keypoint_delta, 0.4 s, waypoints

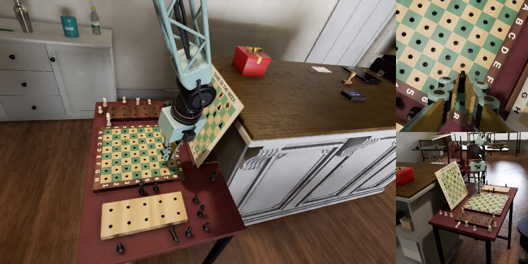R -6 578 515, -14 97 18, 80 1 60, 11. Base. Camera 662, 12 65 75, 98 -19 0

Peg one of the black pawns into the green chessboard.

R466498548550504438544504431 B500500500
